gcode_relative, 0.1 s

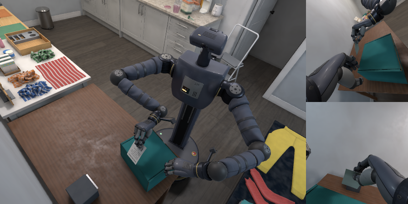R 577 -47 257, 74 15 -66, 67 -27 69, 0, tips 15 41 124, 24 51 125, 6 52 125, -11 43 56, -22 42 51. L 580 153 238, 6 -25 -97, -20 95 -25, 31, tips 15 -24 124, 21 -70 125, 4 -70 126, -13 -71 122, -28 -72 109. Base. Camera 993 201 1057, -63 -32 -71, -55 83 11

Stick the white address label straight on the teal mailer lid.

T1 G91 G1 X-13.6 Y6.8 Z-1.8 A-0.3 B-0.3 C-0.2 S0.0
T2 G91 G1 X0.0 Y0.0 Z0.0 A0.0 B0.0 C0.0 S31.6
